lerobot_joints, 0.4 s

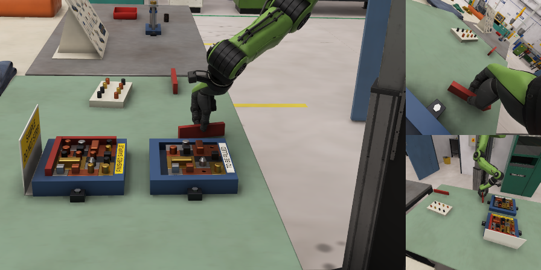R joints 5 29 74 -104 127, 332 -474 37, 0 -1 -100, -72 -69 0, 8, tips 15 35 124, 23 58 125, 8 58 125, -10 41 58. Torso joints 932. Base. Camera 1512 48 558, -84 -37 -39, -42 91 4
{"j1.pos": 5.0, "j2.pos": 29.3, "j3.pos": 73.6, "j4.pos": -103.6, "j5.pos": 126.9, "grip.pos": 8, "thumb_x.pos": 15.4, "thumb_y.pos": 34.7, "thumb_z.pos": 123.9, "index_x.pos": 23.1, "index_y.pos": 57.7, "index_z.pos": 125.1, "middle_x.pos": 7.5, "middle_y.pos": 57.9, "middle_z.pos": 125.0, "ring_x.pos": -9.9, "ring_y.pos": 40.7, "ring_z.pos": 57.7, "t1.pos": 931.8, "forward.pos": 0.0, "left.pos": 0.0, "turn_left.pos": 0.0}

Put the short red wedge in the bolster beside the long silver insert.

{"j1.pos": 1.9, "j2.pos": 31.8, "j3.pos": 83.9, "j4.pos": -108.9, "j5.pos": 123.4, "grip.pos": 0, "thumb_x.pos": 18.2, "thumb_y.pos": 57.0, "thumb_z.pos": 114.3, "index_x.pos": 21.6, "index_y.pos": 45.6, "index_z.pos": 120.5, "middle_x.pos": 5.9, "middle_y.pos": 45.6, "middle_z.pos": 119.2, "ring_x.pos": -9.9, "ring_y.pos": 41.2, "ring_z.pos": 56.7, "t1.pos": 931.9, "forward.pos": 0.0, "left.pos": 0.0, "turn_left.pos": 0.0}
